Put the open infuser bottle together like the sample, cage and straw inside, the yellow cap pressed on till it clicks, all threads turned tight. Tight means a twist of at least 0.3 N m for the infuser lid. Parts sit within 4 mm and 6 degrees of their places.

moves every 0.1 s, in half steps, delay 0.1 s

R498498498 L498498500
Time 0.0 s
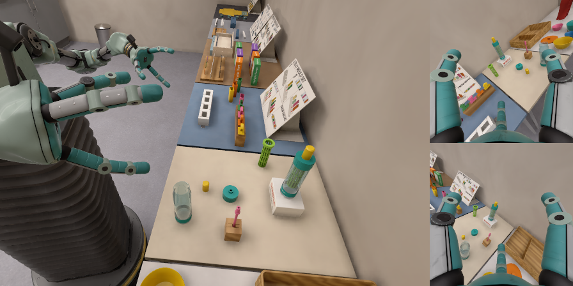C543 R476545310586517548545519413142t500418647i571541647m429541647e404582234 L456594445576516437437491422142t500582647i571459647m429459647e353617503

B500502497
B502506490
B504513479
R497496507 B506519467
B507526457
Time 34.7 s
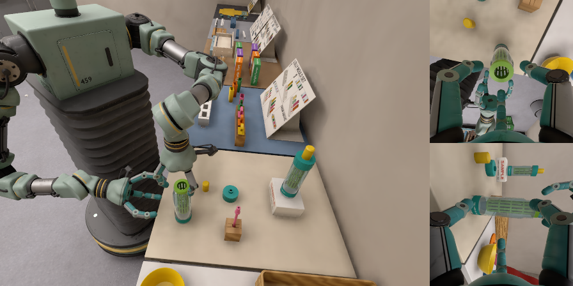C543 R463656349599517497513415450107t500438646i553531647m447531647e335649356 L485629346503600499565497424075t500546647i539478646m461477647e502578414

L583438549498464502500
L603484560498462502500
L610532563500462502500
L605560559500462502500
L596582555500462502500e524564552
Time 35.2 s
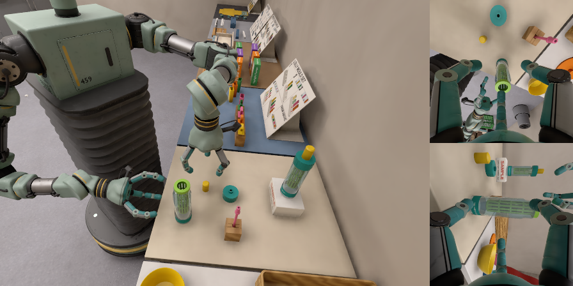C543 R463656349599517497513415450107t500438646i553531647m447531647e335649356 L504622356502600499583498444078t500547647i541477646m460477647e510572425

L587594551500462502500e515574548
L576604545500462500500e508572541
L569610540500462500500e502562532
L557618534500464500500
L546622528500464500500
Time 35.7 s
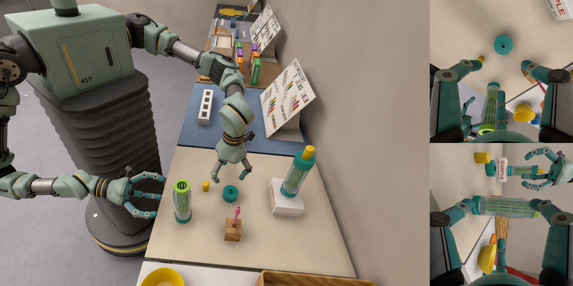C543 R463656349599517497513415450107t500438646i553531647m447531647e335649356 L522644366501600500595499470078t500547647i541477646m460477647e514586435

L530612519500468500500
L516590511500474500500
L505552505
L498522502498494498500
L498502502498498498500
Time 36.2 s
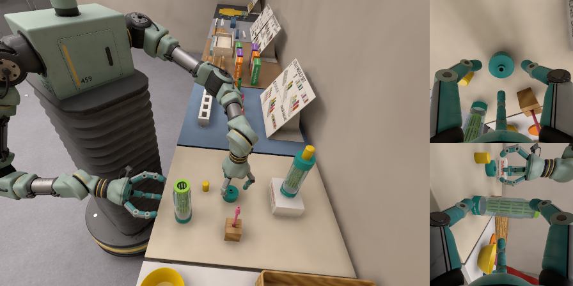C543 R463656349599517497513415450107t500438646i553531647m447531647e335649356 L528665369500600501599500489078t500547647i541477646m460477647e511598437

L498498502
hold
hold
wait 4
R525502503t500506500i496498500m504498500 L498520500t500497500i497501500m502501500
R553508502i496497500m504497500 L496542501t500493499i491505499m509505499
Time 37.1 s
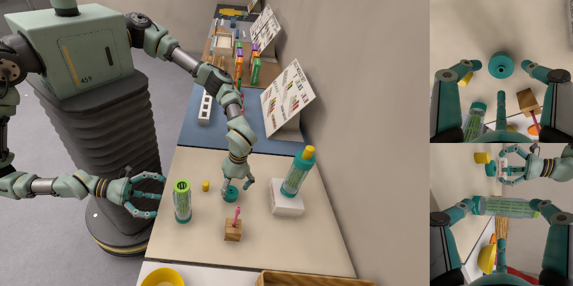C543 R463656349599517497513415450107t500438646i553531647m447531647e335649356 L528665369500600500599500490078t500547647i541477646m460477647e511599437

R586514502t500503500i499499500m501499500 L496558501t500497500i498501500m502501500
R600516499t500508500i490494500m510494500 L498554500t500491499i490506499m510506498
R608516500t500499500i498499500m502499500 L498536500500500500500t500502501i503498501m497499501
R606514500t500505500i490494500m510494500 L496518501t500498501i498501501m502501501
R594512500t500497500i503502500m497502500 L496504503t500491501i497502501m503502501
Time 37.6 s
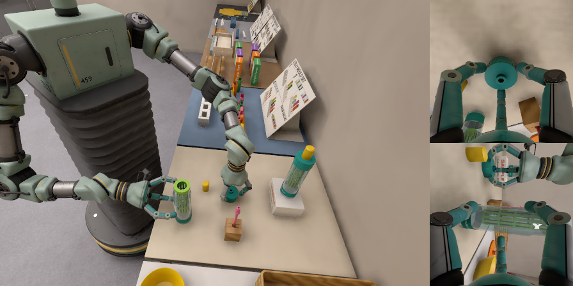C543 R480659349599517497513415450090t500447647i545526647m454526647e352652356 L527675368500600500599500490061t500539646i533481646m467481646e508604435

R575510500 Lt500488500i491505500m509505500
R547506501 L498498502t500492498i489506497m511506497
Rt500499500 L498498502t500483493i476515490m524514490
Lt500473487i464522480m535521480
Lt500471487i463522479m537521479
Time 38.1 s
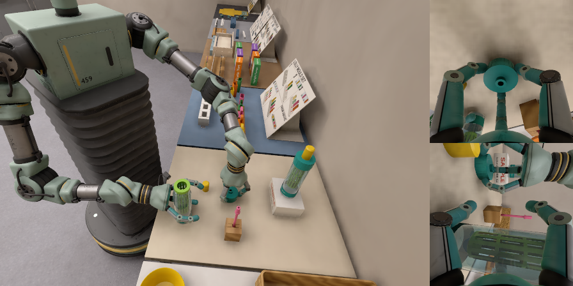C543 R496662348599517497513415450096t500444647i548528647m452528647e367653356 L527676368500600500599500490054t500534647i531482647m470483647e508605435

Lm536520479
hold
Li464522479
Rt500509500i493496500m507496500 L498480502500496500500
Rt500513500i490494500m510494500 L498450500500492500500
Ri490494500m510494500 L494414499500484500500
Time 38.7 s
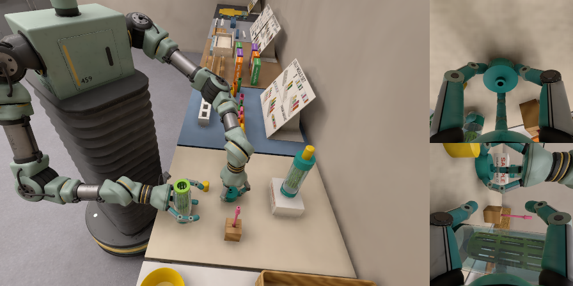C543 R496662348599517497513415450088t500449647i545526647m455526647e367653356 L527675368500600500600500491053t500533646i530482646m471483646e508605436

Rt500511500i490494500m510494500 L487386496500474500500
Rt500512500i490494500m510494500 L480372494500466500500
Rt500512500i490494500m511494500 L473368487500462500500e522420490
Rt500512500i489494500m511494500 L460370481500462502500e515420483
Rt500512500i489494500m511494500 L448376475500462502500
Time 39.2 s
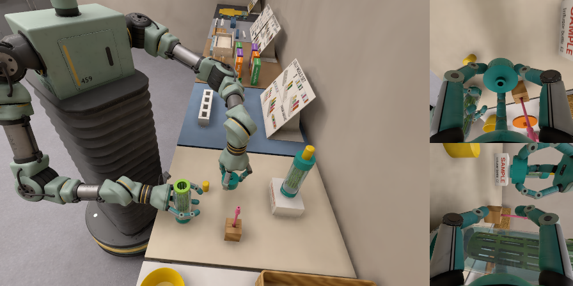C543 R496662349599517497513415450051t500468647i530517647m470517647e367653356 L524651367501600499599500512053t500533646i530482646m471483646e513593437

Rt500512500i489494500m511494500 L435384468500462502500
Rt500512500i489494500 L423394460500462500500
Rt500506500i490494500m498501500 L412406454502464500500
Rt500506499i494497499 L403420449502464500500i464523479
Rt500507497i493497497m509495497 L394436445500462502500e462460428
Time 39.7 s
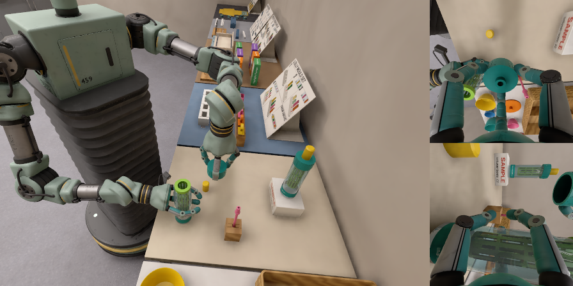C543 R496662348599517497513415450027t500481648i516508647m476514647e367653356 L509628359500600500592500540053t500533646i530482646m471483646e513579430

Rt500517491i481490488m525485488 L387452442500462502500
Rt500525484i472484477m535479477 L394470445500466500500
Rt500526483i472485476m534480475 L410490454500472500500e456488441
Rt500521487i479491484m529483481 L439500469500480500500
Rm526484484 L469504486
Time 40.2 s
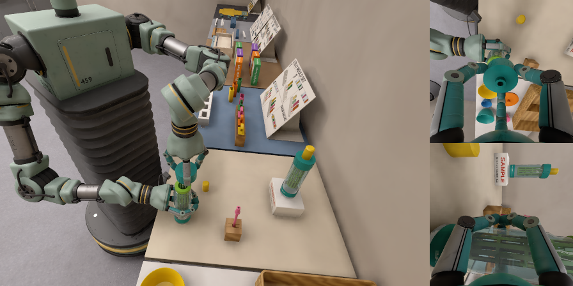C543 R495662348599517497513415450003t500490642i504500638m487508639e367653356 L487620347500600500579500562053t500533646i531482646m471483646e504573415

Ri481491485
L498498502498498500500
hold
hold
hold
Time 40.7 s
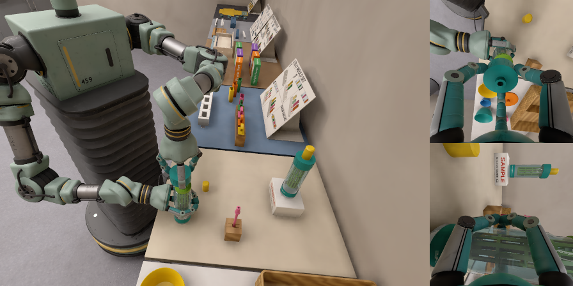C543 R495662348599517497513415450003t500491642i504500639m487508640e367654356 L485621345500600500576500565053t500533646i531482646m471483646e502573413

hold
hold
hold
hold
Li464524478
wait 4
R501498504
hold
hold
hold
L505514505
L509528506
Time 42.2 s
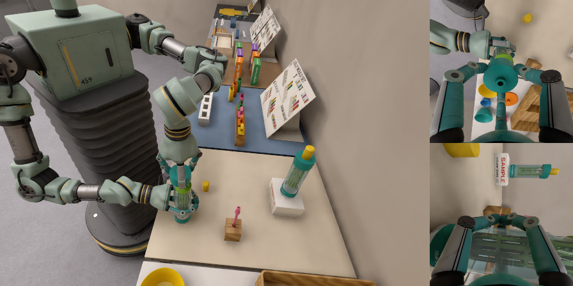C543 R496662348599517497513414450003t500491642i504500639m487508640e367654356 L485621345500600500576500564053t500534646i531483646m471483646e502573413

L509542506
L505542505
L501538504
L499530504500504500500
L498522502500518500500
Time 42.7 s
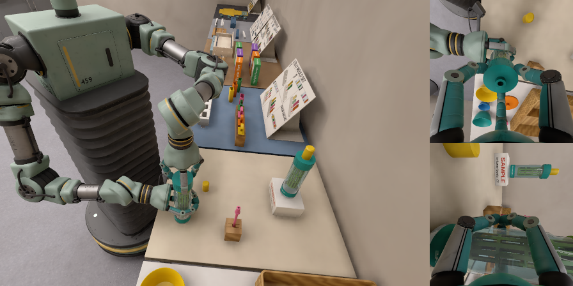C543 R496662349598517497513414450003t500491642i504500639m487508640e367654356 L486629346500600500576500565053t500534646i531483646m471483646e502578414

L498520502500534500500
L498518502500544500500
L498518502500554500500i464522478m534520481
L501516504500578498500
L502506502500606498500
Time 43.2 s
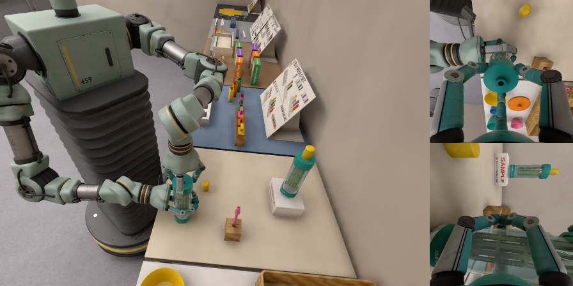C543 R496662349599517497513414450003t500491642i504500639m487508640e367654356 L486634346500600500589500545052t500534646i531483646m471484645e502580414

L501502504500626498500
L501502504500634498500
L501502504500636498500e499482496
L503502504500638498500
L503502504500638498500
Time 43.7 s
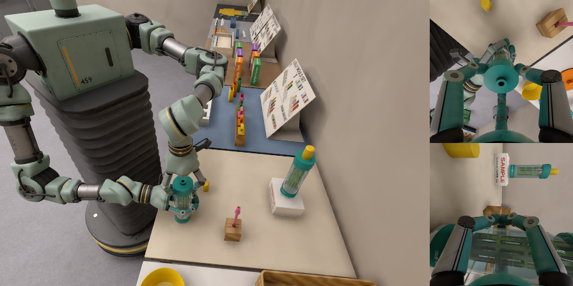C543 R496662349599517497513414450003t500491642i504500639m487508640e368654357 L486634346500600499591500459052t500534646i530483646m471484645e503574414

L501502504500638498500
R498498502500500500500 L501502504502638498500
L501502504502638498500i466523479m535518481
L503502504502638498500
L503502504500636498500
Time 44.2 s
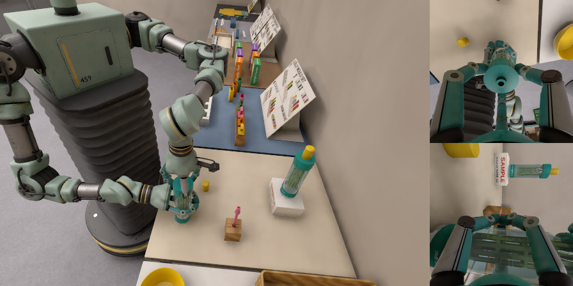C543 R496662349599517497513415450003t500491642i504500639m487508640e368653357 L485634346499600500512500401052t500534646i530483646m471484645e503569414

L503502504500636498500
L501502504500638498500e495488493
L503502504499638496500
L501502504499638496500
L502502502499638496500
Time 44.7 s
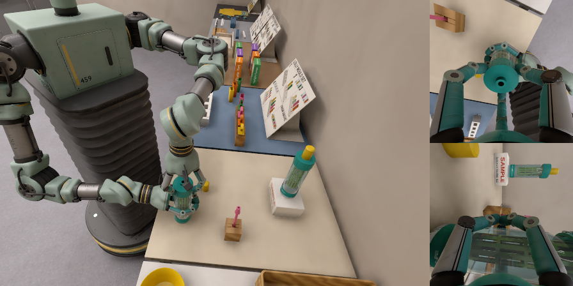C543 R496662349599517497513415450003t500491642i504500639m487508640e368653357 L485635346499600499422499438052t500534646i530483646m471484645e503565414

L502502502501632496500
L502502502502606498500
R498498502 L500502502500578498500
L502502502500556498500
L501502504499548496500
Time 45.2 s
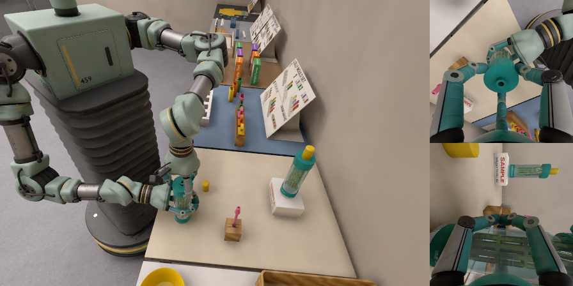C543 R496662349599517497513415450003t500491642i503500639m487508640e367653357 L486635346499600500402499520052t500534646i530483646m471484646e502561413

L503502504499546496500
L500502502499546496500
L502502502500546498500
L500502502500546498500
L503502504500546498500
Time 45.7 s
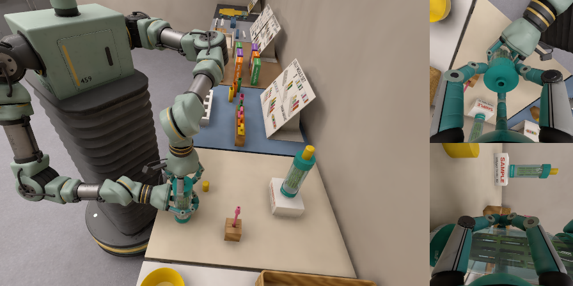C543 R496662349599516497513415450003t500491642i503500639m487508640e367653357 L486635346499600500415499553052t500534646i531483646m471484646e502560413

L501502504499546496500
L500502502499546496500
L500502502500544498500
L500502502500530498500
hold
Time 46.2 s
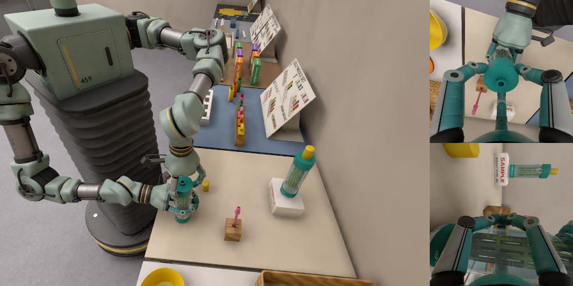C543 R496662349599516497513414450003t500491642i503500639m487508640e367653357 L486635346499600499437500578052t500534646i531483646m471484646e501559413

hold
hold
L498498502500500500500
hold
hold
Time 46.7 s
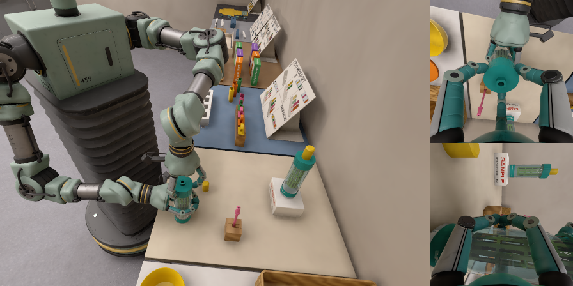C543 R496662349599516497513414450003t500491642i504500639m487508640e367653357 L486635346498600500443499582052t500534646i531483646m471484646e501559413

Li465524479m534518482
L498498502500500500500
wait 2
Rt500519488i482492485
Ri481491485 Lt500479493i474518487m525514489
L500500502499498496500t500494499i492506498m508504498
L501502504501488496500t500501500i501500500m499500500
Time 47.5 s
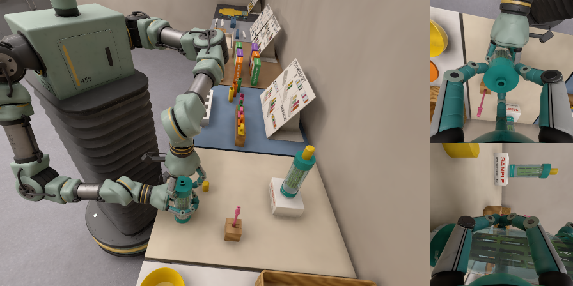C543 R496662349599516497513414450003t500491642i503500638m487508640e367653357 L485635346498600500442499582053t500535646i531483646m471484646e501559413

L501502504501450496500t500502500i501499500m498499500
L501502504502410498500t500503500i502498500m497499500
L500502502500380498500t500504500i502498500m496498500
L500498502500372500500t500505500i504496500m494496500
L498496502498370500500
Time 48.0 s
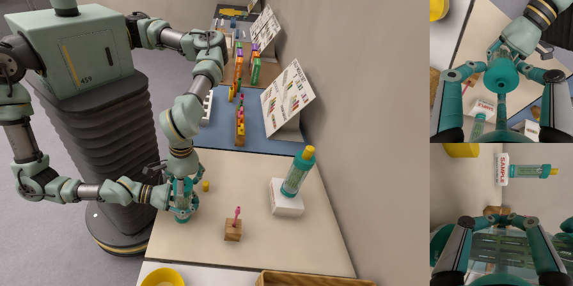C543 R496662349599517497513414450003t500491642i503500638m487508640e367653357 L486636346500600500409500542062t500540646i535481646m467482646e501560413

L498496502498370500500
L498498502500370500500
L498498502500370500500i500500501e502524500
L498498502500370500500
L500498502500370500500
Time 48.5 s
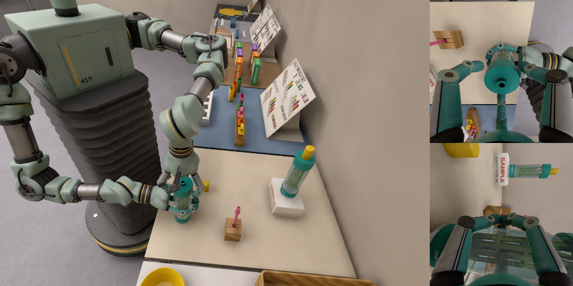C543 R496662349599517497513415450003t500491642i503500638m487508640e367653357 L486635346500600500414500448070t500542646i538479646m463479646e502562413

L501498504500370500500
L499496504500370500500
L498496502500370500500
L498498502500370500500
L498498502500370500500
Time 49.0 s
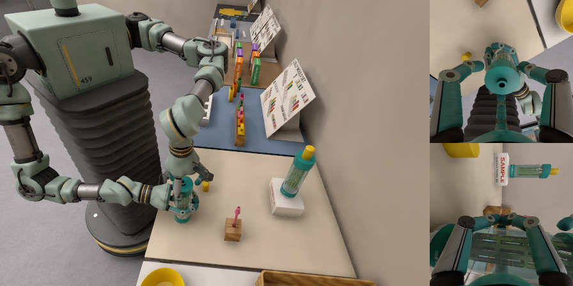C543 R496662349599517497513414450003t500491642i503500638m487508640e367653357 L486635346500600500495500400070t500542646i537479647m463479646e503566414

L498498502500370500500
L498498502500370500500e498532498
Re504500499 L498498502500370500500
L498498502500370500500
L498498502500370500500
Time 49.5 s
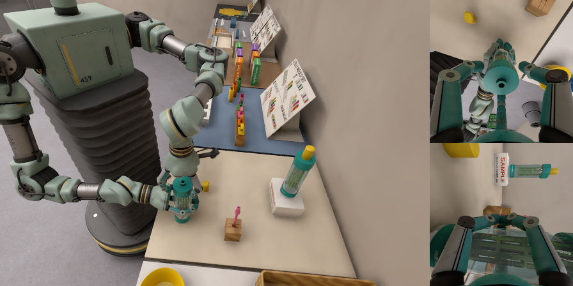C543 R496662349599517497513415450003t500491642i503500638m487508640e367652357 L486635346500600500580500440070t500543646i537479647m463479646e503572414

L498498502500370500500
L500496502500370500500
L498498502500370500500
L498498502500370500500
L498498502500370500500
